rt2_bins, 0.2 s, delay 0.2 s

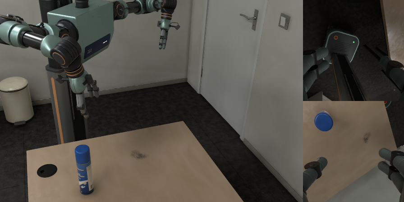R 437 -511 1125, 5 32 -95, -27 92 30, 81, tips 0 -51 147, 12 47 147, -12 47 147. L 354 283 1048, 0 -36 -93, 31 -89 35, 82, tips 0 52 147, 12 -47 147, -12 -47 147. Camera 1082 -1342 1748, -37 77 -51, 90 44 1

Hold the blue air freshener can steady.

0 125 107 111 147 111 139 77 128 128 128 128 128 128 128 128 128 148 116 120 107 135 145 76 128 128 128 128 128 128 128 128 128
